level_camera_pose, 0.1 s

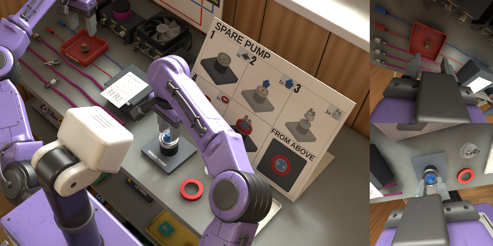R -23 976 722, 0 100 0, 72 0 -70, 30. L -288 961 1093, 0 100 0, 89 0 -46, 54. Base. Camera 1076, 1 79 61, 100 -2 0
R494744430500600500572500430030 L428740523500600500589500454054 B500500500

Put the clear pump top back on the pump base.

R504736427500600500572500430030 L439739511500600500589500454054
